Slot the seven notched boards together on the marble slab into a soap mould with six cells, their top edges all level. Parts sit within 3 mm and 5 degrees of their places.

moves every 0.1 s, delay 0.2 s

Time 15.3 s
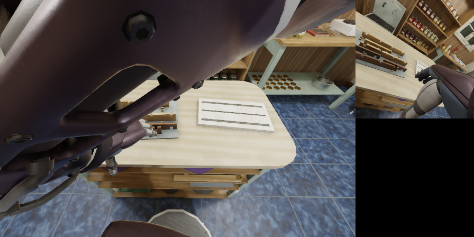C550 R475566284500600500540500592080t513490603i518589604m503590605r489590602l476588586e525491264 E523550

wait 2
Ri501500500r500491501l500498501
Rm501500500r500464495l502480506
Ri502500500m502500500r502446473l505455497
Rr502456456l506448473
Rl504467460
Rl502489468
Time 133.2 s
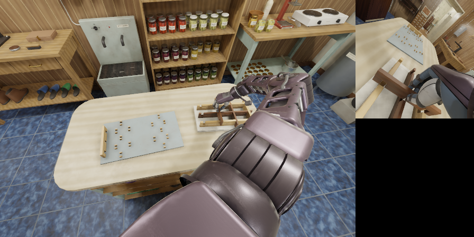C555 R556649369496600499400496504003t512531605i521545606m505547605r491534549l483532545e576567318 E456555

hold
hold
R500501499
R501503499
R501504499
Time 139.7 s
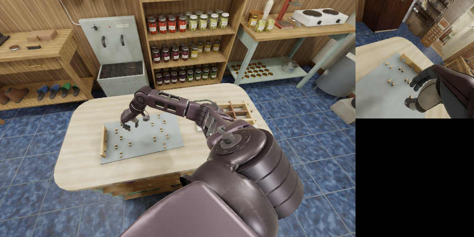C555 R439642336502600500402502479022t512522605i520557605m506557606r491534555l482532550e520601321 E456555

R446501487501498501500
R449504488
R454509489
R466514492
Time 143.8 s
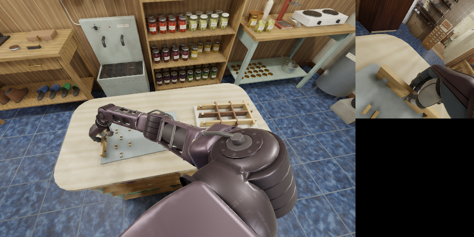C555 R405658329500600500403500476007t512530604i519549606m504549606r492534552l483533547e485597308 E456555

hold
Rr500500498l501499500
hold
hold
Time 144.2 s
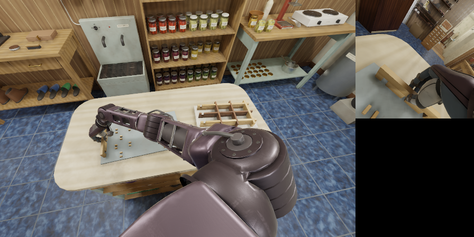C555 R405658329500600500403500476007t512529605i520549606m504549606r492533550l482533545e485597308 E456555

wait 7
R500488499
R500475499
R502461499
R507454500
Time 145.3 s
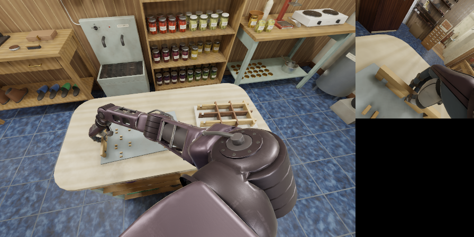C555 R405655329500600500403500476007t512529605i520549606m504549606r492533550l483532546e487597310 E456555

R524462506
R542476512500501500500
R554489515499502500500
R557495516499502500500
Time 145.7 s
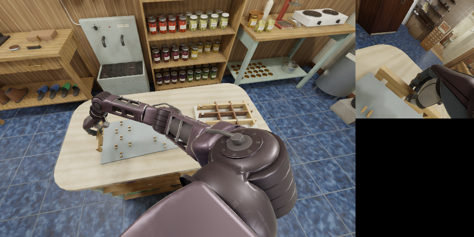C555 R412639331500600501403500476007t512529605i520549606m504549606r492533550l483532546e499598318 E456555

R556499516500502500500
R556500516500502500500e554498509
R555500515500502500500e553494507
R555500516500503500500
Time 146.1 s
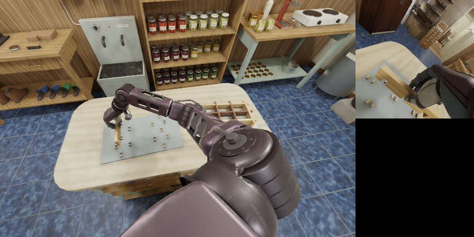C555 R434637337499600501402500479007t512529605i520549606m504549606r492533550l483532546e522600322 E456555

R556500516500503499500
R556500516499503499500
R556500516
R555500516500502500500
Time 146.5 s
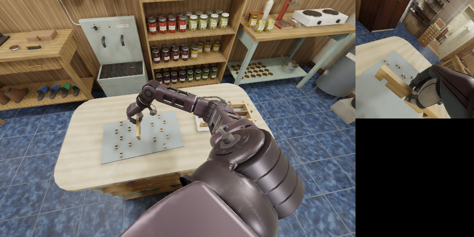C555 R457638344500600501401500483007t512529605i520549606m504549606r492533550l483532546e543596323 E456555

R555499516500503500500
R555499515500503500500
R555499516500503499500
R555500516500503499500
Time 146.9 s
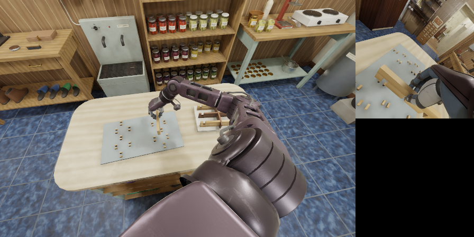C555 R481638351499600500401499487007t512529605i520549606m504549606r492533550l483532546e561587320 E456555

R555500516
R555500516500502500500
R555500516500503499500
R555501516
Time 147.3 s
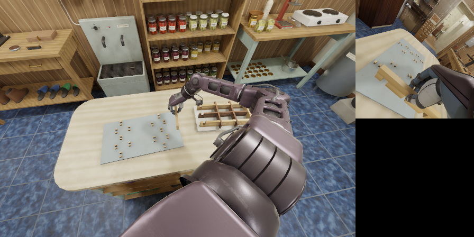C555 R504638358499600500400499490007t512529605i520549606m504549606r492533550l483532546e573576317 E456555

R552502515500502499500
R547505514
R536509510
R523511505
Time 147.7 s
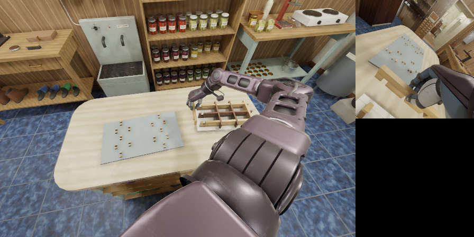C555 R526638365499600500400499494007t512529605i520549606m504549606r492533550l483532546e578571315 E456555

R510509502
R503506500
hold
hold
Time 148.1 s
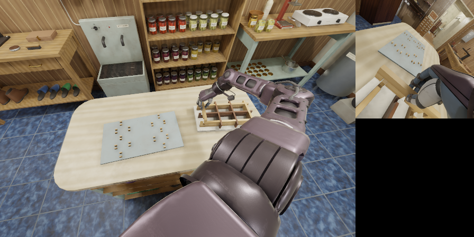C555 R535642368499600500400499494007t512529605i520549606m504549606r492533550l483532546e577575314 E456555

hold
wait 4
R498501499500500501500
R497502499
R497504499500499502500
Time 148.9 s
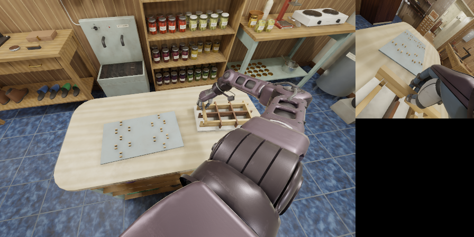C555 R535643368500600500400500494007t512529605i520549606m504549606r492533550l483532546e577575314 E456555

R498505499499499502500
R499506499499499502500
R499505499
R499505499
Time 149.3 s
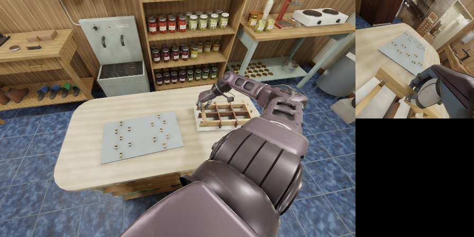C555 R534645368497600499400497493007t512529605i520549606m504549606r492533550l483532546e576578314 E456555

R499506499
R499506499
R500506499
R501505499
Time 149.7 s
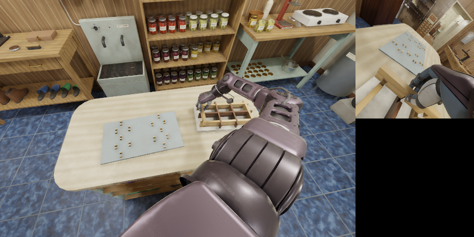C555 R534648368496600499400496492007t512529605i520549606m504549606r492533550l483532546e574581314 E456555

R501504499
R500503499
hold
hold
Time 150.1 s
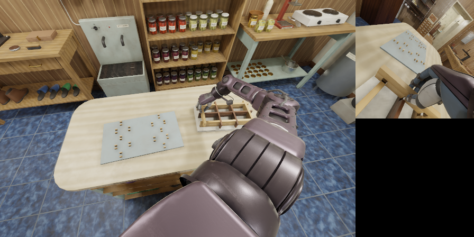C555 R534650368496600499400496492007t512529605i520549606m504549606r492533550l483532546e574582314 E456555

hold
R500500499501500499500
R501502499
R502503499
R501503499
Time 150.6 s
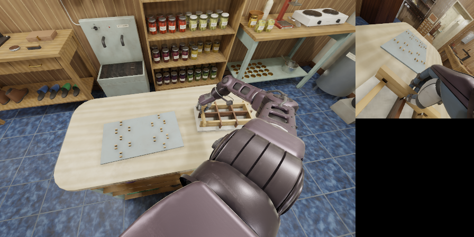C555 R534650368497600500400497492007t512529605i520549606m504549606r492533550l483532546e574582314 E456555

R500502499
R500502499
R499503499
R499503499
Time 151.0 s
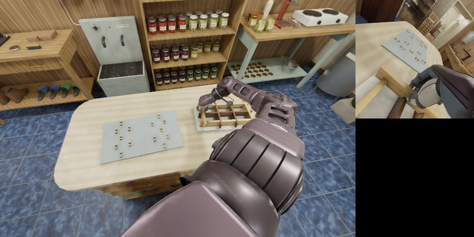C555 R535651368497600500400497492007t512529605i520549606m504549606r492533550l483532546e573583314 E456555

R499502499
hold
hold
hold
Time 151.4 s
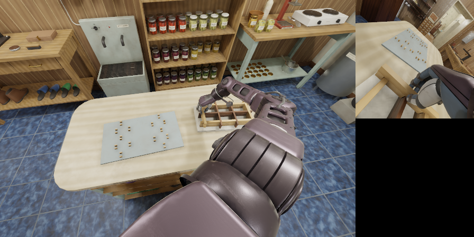C555 R535652368497600500400497492007t512529605i520549606m504549606r492533550l483532546e573584313 E456555

Rt501510497i499495499m500495498l499500500
R499498498t501500500i500499500m500499500l500500501
R499494498t500498500i500502500m500502500l501500500
R499490499t500496500i500504500m500504500l501500500
R499487499500500499500t500493499i500509499m500508499r500500501l500500501
R500487498500501498500i500507499r500500502l500500502e507485502
